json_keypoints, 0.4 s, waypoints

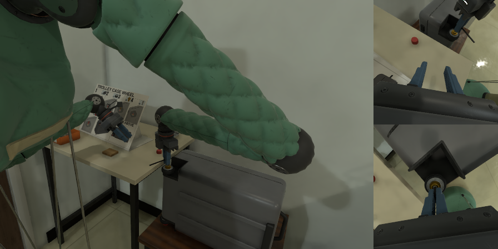R 566 -212 53, 5 -4 -100, -57 -82 0, 4. L 601 5 110, 12 -70 -70, -99 -17 0, 40. Base. Camera -261 -534 559, 90 27 -35, 31 -95 7
{"right": {"points": [559.7, -207.0, 172.5, 572.9, -201.6, 52.7, 559.0, -221.8, 52.8]}, "left": {"points": [586.3, 89.6, 194.4, 571.5, 0.2, 110.3, 630.3, 10.3, 110.4]}, "base": [0.0, 0.0, 0.000]}

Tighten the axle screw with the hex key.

{"right": {"points": [567.4, -210.9, 172.3, 575.1, -205.3, 52.2, 560.1, -218.5, 52.3]}, "left": {"points": [557.0, 26.8, 198.2, 547.0, -59.9, 110.7, 605.0, -45.9, 110.5]}, "base": [-0.1, 0.0, 0.000]}
